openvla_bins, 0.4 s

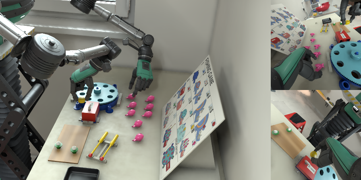R -201 29 1241, -6 86 51, -99 2 -15, 10, tips 15 29 125, 16 64 126, 7 44 64, -10 41 58, -22 42 52. L -12 2 1425, -40 83 38, -24 -50 83, 30, tips 15 -16 124, 15 -77 125, 6 -44 74, -10 -40 67, -21 -39 60. Base. Camera 1549, 5 -86 -51

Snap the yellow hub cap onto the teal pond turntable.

149 86 199 124 206 175 1 128 128 128 128 128 128 128 128 128 128 129 127 128 128 127 128 128 128 128 128 128 79 128 128 128 128 128 128 128 128 128 128 128 128 128 128 128 128 128 128
